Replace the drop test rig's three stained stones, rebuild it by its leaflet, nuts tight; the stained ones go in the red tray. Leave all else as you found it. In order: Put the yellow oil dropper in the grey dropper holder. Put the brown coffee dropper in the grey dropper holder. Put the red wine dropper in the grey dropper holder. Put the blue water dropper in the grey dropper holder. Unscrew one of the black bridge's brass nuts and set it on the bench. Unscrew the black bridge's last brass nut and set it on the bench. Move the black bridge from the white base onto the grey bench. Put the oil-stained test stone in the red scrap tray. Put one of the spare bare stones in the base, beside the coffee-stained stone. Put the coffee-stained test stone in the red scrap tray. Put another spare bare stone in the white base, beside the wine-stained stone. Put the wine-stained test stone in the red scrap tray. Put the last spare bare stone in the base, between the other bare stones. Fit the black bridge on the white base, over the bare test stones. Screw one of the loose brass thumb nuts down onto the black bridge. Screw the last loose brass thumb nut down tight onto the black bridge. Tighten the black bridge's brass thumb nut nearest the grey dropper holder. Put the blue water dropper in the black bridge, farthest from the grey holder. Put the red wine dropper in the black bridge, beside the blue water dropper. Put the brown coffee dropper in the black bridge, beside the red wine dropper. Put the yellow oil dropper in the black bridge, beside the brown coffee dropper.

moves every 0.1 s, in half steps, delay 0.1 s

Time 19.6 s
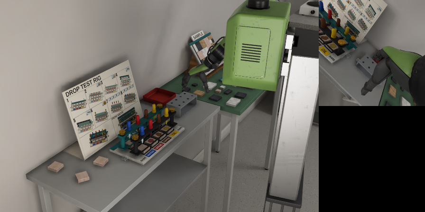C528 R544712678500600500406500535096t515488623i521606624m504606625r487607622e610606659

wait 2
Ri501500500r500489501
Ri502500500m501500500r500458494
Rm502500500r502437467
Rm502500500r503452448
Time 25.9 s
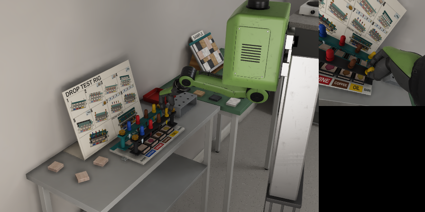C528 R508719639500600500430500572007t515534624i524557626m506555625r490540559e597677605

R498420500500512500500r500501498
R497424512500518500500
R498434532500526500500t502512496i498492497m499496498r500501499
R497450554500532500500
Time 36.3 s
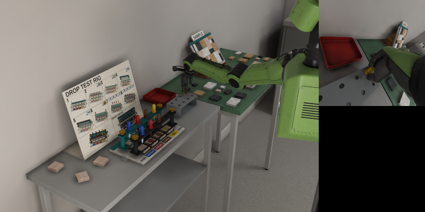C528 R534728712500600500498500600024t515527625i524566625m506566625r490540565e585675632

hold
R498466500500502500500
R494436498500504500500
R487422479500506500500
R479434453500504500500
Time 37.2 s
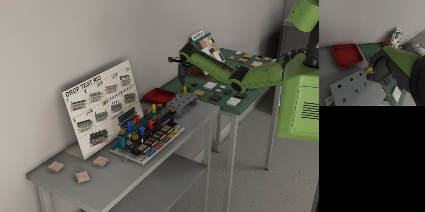C528 R528712699500600501498499600024t515528625i524566625m506566625r490540566e587680630

R458490397498476500500
R456490395498472500500
R456490395498468500500
R456490397498464500500
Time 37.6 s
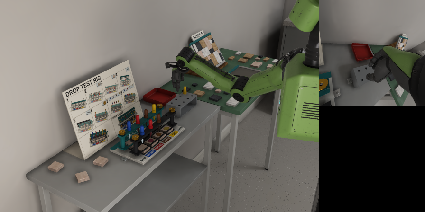C528 R520710678500600500483500599024t515528625i524566625m506566625r490540566e588688624

R456492397498462500500
R458490399498462500500
R457490403498462500500
R459490406500462500500
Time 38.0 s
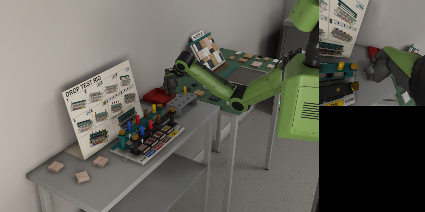C528 R512708658500600500459500591024t515528625i524566625m506566625r490540566e585694616

R459492408500462500500
R461492408498462500500
R461490410498464500500
R465496414500464500500
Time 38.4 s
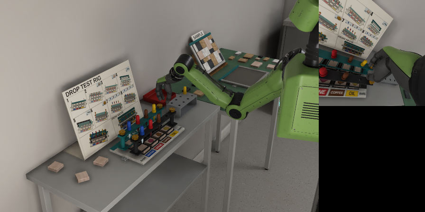C528 R504706640500600500436500577024t515528625i524566625m506566625r490540566e580699607

R475530438500474500500
R486562465500484500500
R493574488
R496564494498496500500
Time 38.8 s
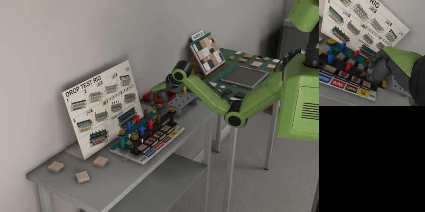C528 R499711627500600500423500563024t515528625i524566625m506566625r490540566e578703598

R500538498
R500514498
hold
hold
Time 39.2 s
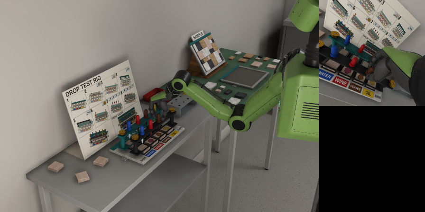C528 R499720626500600500421500562024t515528625i524566625m506566625r490540566e581705596

Rt500505500i500497500m501496500
Ri500496500
Rt500505500i500496500m500495500
Rt500505500i500496500m500495500
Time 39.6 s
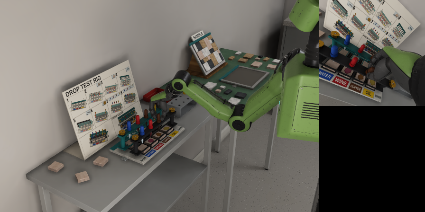C528 R499720626500600500422500562016t515532625i524563625m507563625r490540566e581705596

Rt500505500i500496500m500495500
Rt500505500i500495500m500495500
Rt500500499i500495500m500500499
Rt500505498i500499499m500498498
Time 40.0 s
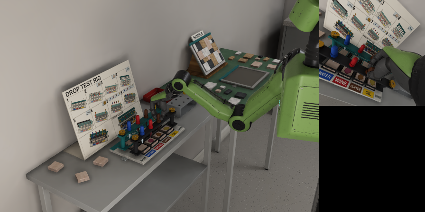C528 R499720626500600500422500562010t515534625i524559626m507559626r490540566e581705596

Rt500510497i499498499m500496498r500500498
Rt501511497r500500497
Rt501509498i499497499r500500497
Rr500500497
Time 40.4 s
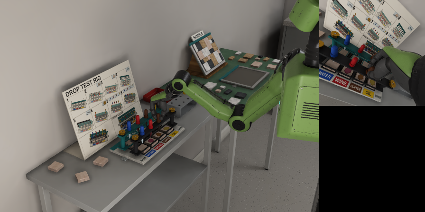C528 R499720626500600500422500562008t515536624i524560626m507559625r490540563e581705596

Rt501507498m499495498r500500497
Rr500500497
hold
R500494500r500501497
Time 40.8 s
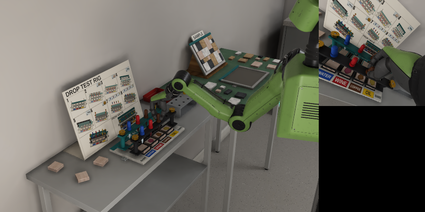C528 R499720626500600500422500562008t516536625i524559625m506559625r490541559e581705596

R500470500
R500442500500502500500
R500420500r500501499
R502416504500506500500
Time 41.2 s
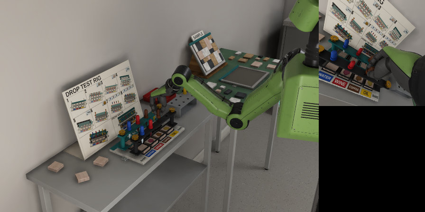C528 R499712626500600500422500563008t516536624i524559625m506559625r490542557e579704597

R516438529500516500500
R531468558500528500500
R542492577500536500500
R543502583500538500500
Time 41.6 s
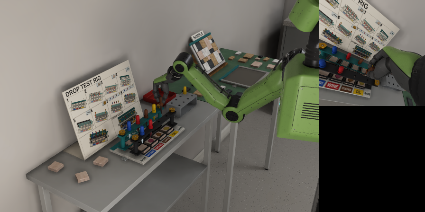C528 R503701634500600500431500573008t516536624i524559625m506559625r490542556e576698603

R543508583500538500500
R543508581500538500500
R543506581500538500500
R545506583500538500500
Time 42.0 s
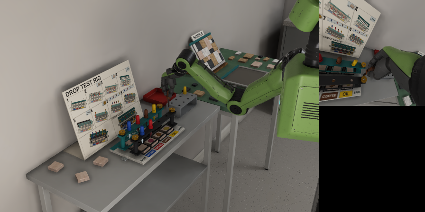C528 R511703650500600500454500589008t516536624i524559625m506559625r490542556e582696613

R547506585500538500500
R547508583500538500500t499508498i499496499m500496499
R547506585502538500500
R549506589502538500500
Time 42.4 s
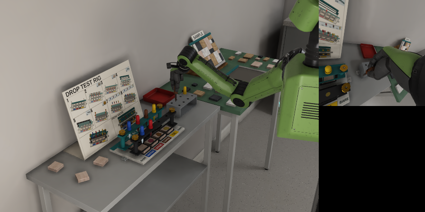C528 R520704667500600499479501598008t515536625i524559625m506559626r490542556e587691621

R551508593500538500500
R553508595500536500500
R555510597502532500500t501510497i499495498m500495498r499501500
R551516591502528500500t501511496
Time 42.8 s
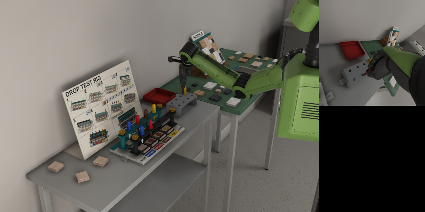C528 R530706686500600499505501600008t515536625i523559625m506559626r490542556e590685628

R537538560500518500500m500494497r500501499
R518554527i499495498
R506542504
R502516500t501507498i500497499m500496499
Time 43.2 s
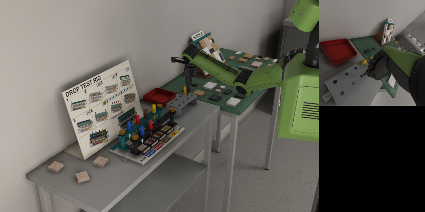C528 R536714697500600499516501599008t515536624i523559625m506559625r490544556e592682631

R500502498
Rr500499501
hold
R500510498
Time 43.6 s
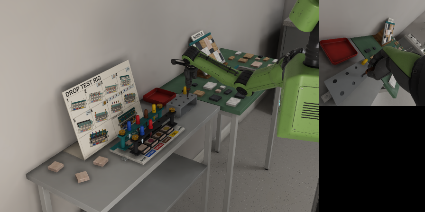C528 R537715697500600500516500599008t515536624i524559625m507559626r490543556e593683631

R500524498
R500538498500498500500
R500546498500496500500
R500550498500494500500
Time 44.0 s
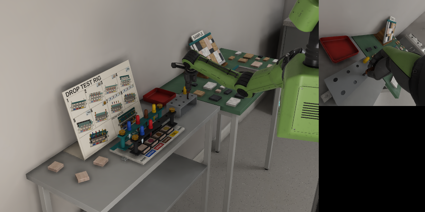C528 R536721697500600500515500599008t515536624i524559625m507559626r490543556e593684630

R498546498500494500500
R500530498
hold
hold
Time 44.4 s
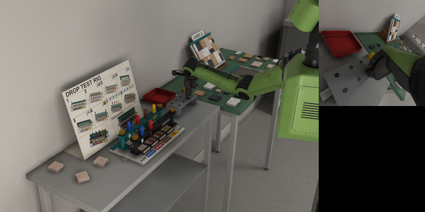C528 R536728697500600500512500599008t515536624i524559625m507559626r490543556e594687629

Rt500506498m500497498
Rt500502500i500499500m500499500
Rt500499500i500501500m500501500
Rt500498500i500502500m500502500
